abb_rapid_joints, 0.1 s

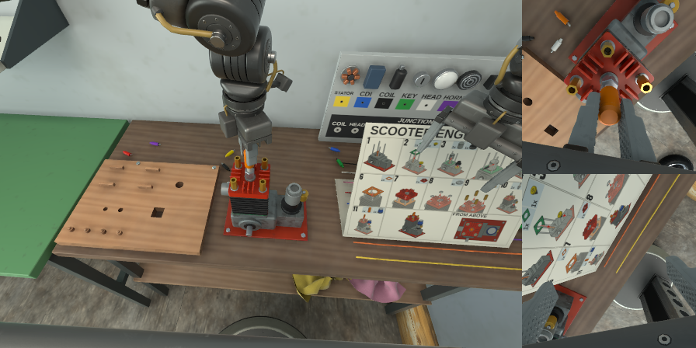R joints 140 46 -131 125 -70 25 -150, 428 -341 266, 0 0 -100, -76 -65 0, 110. L joints 120 6 -109 107 -66 24 -51, 460 45 237, 0 0 -100, -88 -48 0, 20. Torso joints 743. Base. Camera 125 3 607, 61 3 -79, 5 -100 0
T_ROB_R: MoveAbsJ [139.7,45.7,-131.4,124.6,-69.6,25.3,-149.7], vmax, fine, tool0;
T_ROB_R: g_MoveTo 110.0;
T_ROB_L: MoveAbsJ [120.4,6.4,-108.9,107.1,-66.2,24.4,-50.7], vmax, fine, tool0;
T_ROB_L: g_MoveTo 19.7;
Set_torso [742.9];
Set_base [0.0,0.0,0.0];

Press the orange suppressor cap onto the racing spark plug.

T_ROB_L: MoveAbsJ [118.7,6.1,-109.6,107.4,-65.7,22.5,-50.4], vmax, fine, tool0;
T_ROB_L: g_MoveTo 8.9;
